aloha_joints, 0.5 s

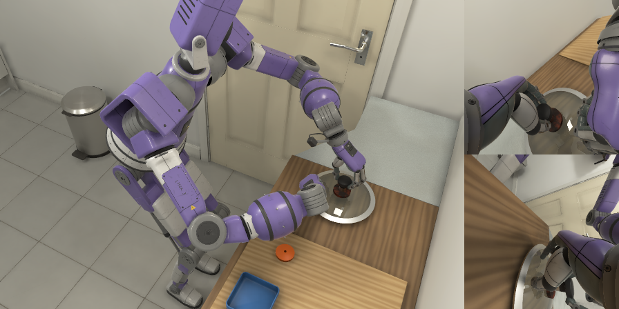R joints 72 24 -58 87 -89 66 71, 481 59 33, 39 46 -80, -75 66 1, 28, tips 16 17 124, 15 76 125, 6 44 75, -10 40 66. L joints 78 42 -60 112 36 -79 52, 533 116 84, 0 0 -100, -99 15 0, 33, tips 14 -22 124, 24 -69 126, 5 -70 125, -10 -42 56. Torso joints 431. Base. Camera 637 -804 1098, -33 61 -72, 88 47 0
[1.353, 0.726, -1.047, 1.956, 0.633, -1.371, 0.899, 0.34, 0.014, -0.022, 0.124, 0.024, -0.069, 0.126, 0.005, -0.070, 0.125, -0.010, -0.042, 0.056, 1.255, 0.410, -1.009, 1.521, -1.551, 1.146, 1.244, 0.29, 0.016, 0.017, 0.124, 0.015, 0.076, 0.125, 0.006, 0.044, 0.075, -0.010, 0.040, 0.066, 0.431, 0.000, 0.000, 0.000]

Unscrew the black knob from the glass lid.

[1.361, 0.451, -1.046, 1.832, 0.348, -1.961, 1.580, 0.19, 0.018, -0.056, 0.112, 0.022, -0.050, 0.119, 0.005, -0.052, 0.118, -0.010, -0.042, 0.057, 1.254, 0.399, -1.025, 1.503, -1.577, 1.137, 1.244, 0.30, 0.016, 0.018, 0.125, 0.018, 0.079, 0.126, 0.006, 0.043, 0.074, -0.009, 0.040, 0.066, 0.430, 0.000, 0.000, 0.000]
